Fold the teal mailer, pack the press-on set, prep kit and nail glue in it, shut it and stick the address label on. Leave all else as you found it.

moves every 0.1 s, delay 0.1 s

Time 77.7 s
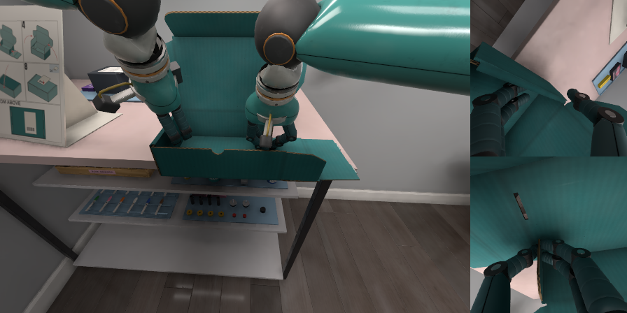C538 R517557335505591541402496519000t500479644i512494642m488495644e581505276 L467544334487583554444449565058t500538646i512463646m488462647e408468283 E500538

L497512497497475482500
L497513497497470478500t500494499m500505500
L498512497497470478500t500494499m500505500e489514493
L498512497497471478500t500494500m500505500
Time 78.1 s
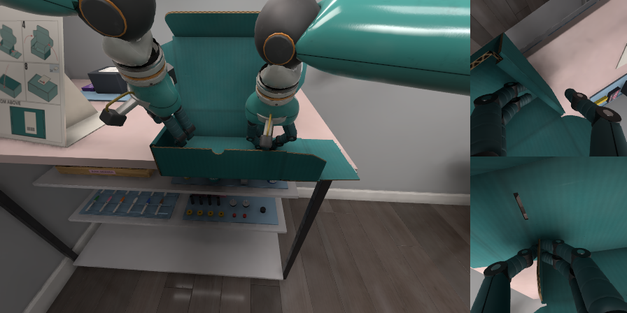C538 R517557335505591541402497519000t500479644i512494641m488495644e581505276 L466547333490587548418466546051t500534646i512463647m488467647e405473281 E500538

L498511497497472479500t500495500m500505500
L497510497497477483500t500495500m500505500
L498507499499484488500t500495500m500505500
L500504500499492494500t500495500m500505500
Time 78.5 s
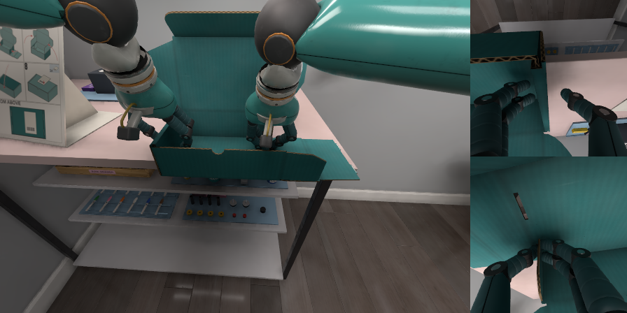C538 R517557335505591541402497519000t500479644i512494642m488495644e581505276 L465551331499591541401495509042t500527645i512463647m488472647e400479277 E500538

Lt500495500m500505500
Lt500495500m500505500
Lt500495500m500505500
Lt500495500m500505500
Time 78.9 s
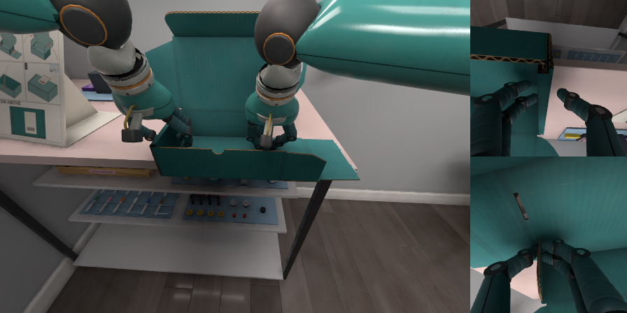C538 R517557335505591541402497519000t500479644i512494642m488495644e581505276 L465552330501591541400500502033t500521645i512463647m488478647e399481276 E500538

Lt500495500m500505500
Lt500495500m500500499
L500502501500500500500t500495500
Lt500495500m500499500
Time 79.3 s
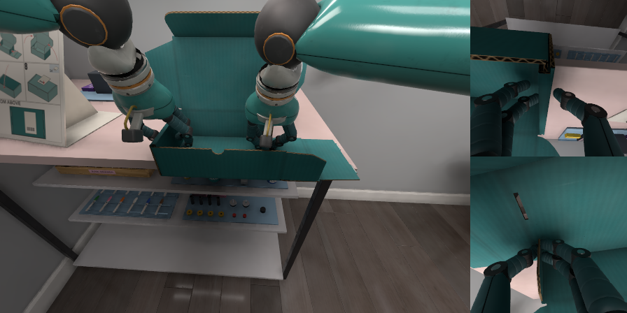C538 R517557335505591541402497519000t500479644i512494642m488495644e581505276 L465552330501591541400500502026t500515645i512463647m488481647e399481276 E500538

L500501501t500495500
Lt500495500
Lt500495500
L501501501t500498499i500503500m500504499
